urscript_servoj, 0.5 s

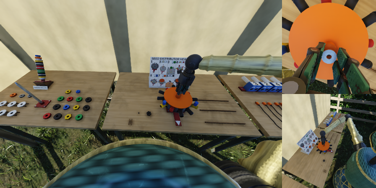R joints 129 64 47 124 100 75 48, 595 -332 988, 0 0 -100, 7 -100 0, 28. Torso joints 647. Base. Head -4 48. Camera 129 -6 1494, 67 -4 -74, -6 -100 0
servoj([2.2558, 1.1152, 0.8138, 2.1574, 1.7468, 1.3171, 0.8372])
rq_move(190)
set_torso([0.647])
set_base([0.000, 0.000, 0.0000])
set_head([-0.0637, 0.8377])

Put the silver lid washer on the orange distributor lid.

servoj([2.2444, 1.1088, 0.8095, 2.1574, 1.7379, 1.3034, 0.8434])
rq_move(212)
set_base([0.000, 0.000, 0.0003])
